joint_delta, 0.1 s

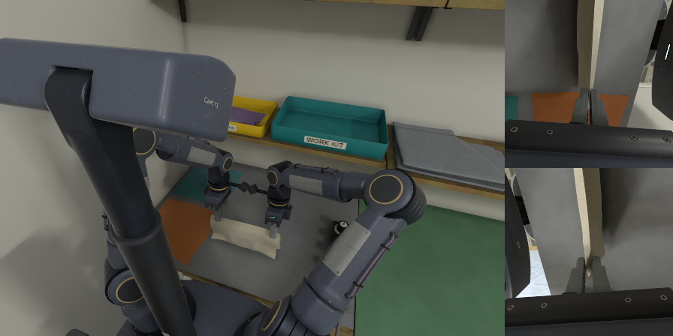R joints 11 39 47 107 -40 73 -32, 374 -80 117, -18 0 -98, 98 -1 -18, 10. L joints -40 29 -27 109 -4 60 -72, 375 120 118, -18 0 -98, -98 0 18, 3. Torso joints 413. Base. Camera -167 -180 819, 74 24 -62, 32 -95 1

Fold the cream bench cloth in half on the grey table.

R508537498474480508494495 L524536507474511497483502 T501
